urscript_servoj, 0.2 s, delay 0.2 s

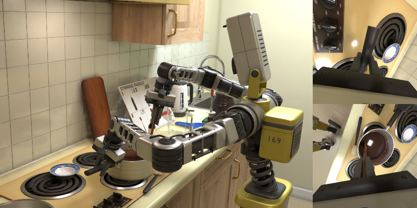R joints 107 -10 -80 74 -84 93 -48, 391 156 239, 15 12 -98, 71 68 19, 9. L joints 67 80 -68 109 -108 71 122, 465 402 93, 42 4 -91, 91 2 42, 23. Torso joints 465. Base. Camera -375 1341 673, 52 -81 -25, -83 -55 4
servoj([1.8592, -0.1809, -1.3979, 1.2903, -1.4705, 1.6292, -0.8365]) # right
rq_move(235) # right
servoj([1.1678, 1.4013, -1.1806, 1.9073, -1.8843, 1.2308, 2.1345]) # left
rq_move(202) # left
set_torso([0.465])
set_base([0.000, 0.000, 0.0000])

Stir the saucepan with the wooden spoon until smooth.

servoj([1.8536, -0.1163, -1.4079, 1.2933, -1.4722, 1.6499, -0.9117]) # right
rq_move(255) # right
servoj([1.1684, 1.3984, -1.1808, 1.9063, -1.8860, 1.2333, 2.1373]) # left
rq_move(215) # left
set_base([0.000, 0.000, -0.0001])
